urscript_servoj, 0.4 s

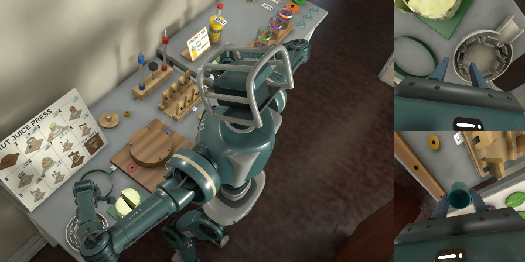R joints 98 92 -121 125 -104 73 -37, 302 -394 112, 1 -2 -100, 95 -30 1, 49. L joints 94 83 -126 114 -104 61 -123, 333 405 61, 1 0 -100, -38 92 0, 49. Torso joints 450. Base. Camera -175 659 1395, 26 -50 -82, -80 -59 11
servoj([1.7183, 1.6076, -2.1039, 2.1852, -1.8222, 1.2659, -0.6428]) # right
rq_move(142) # right
servoj([1.6427, 1.4483, -2.1931, 1.9852, -1.8120, 1.0586, -2.1493]) # left
rq_move(140) # left
set_torso([0.450])
set_base([0.000, 0.000, 0.0000])

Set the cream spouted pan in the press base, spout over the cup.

servoj([1.6681, 1.3676, -2.0418, 2.3961, -1.8495, 1.3157, 0.1103]) # right
rq_move(155) # right
